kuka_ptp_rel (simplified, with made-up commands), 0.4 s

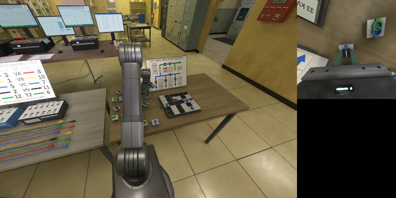R joints 14 53 70 0 57 136, 614 -210 838, 0 -1 -100, -50 87 0, 23. Torso joints 422. Base. Head -16 43. Camera -88 -24 1469, 70 -20 -69, -28 -96 0

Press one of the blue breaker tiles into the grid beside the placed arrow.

PTP_REL {A1 0.57, A2 -2.65, A3 -0.54, A4 0.04, A5 3.25, A6 -0.11}
GRIP(0.0)
